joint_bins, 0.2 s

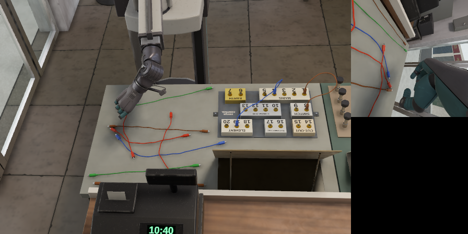R joints -9 82 19 -46 -72 32, 586 -52 140, -28 -49 -82, 91 -40 -7, 13, tips 17 25 104, 17 70 106, 6 36 87, -9 31 79, -18 32 71. Torso joints 696. Base. Camera 1724 432 1484, -63 -15 -76, -13 99 -9

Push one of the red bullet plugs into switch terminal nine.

139 120 136 115 122 130 36 128 128 128 128 128 128 128 128 128 128 128 128 128 128 128 128 128 128 128
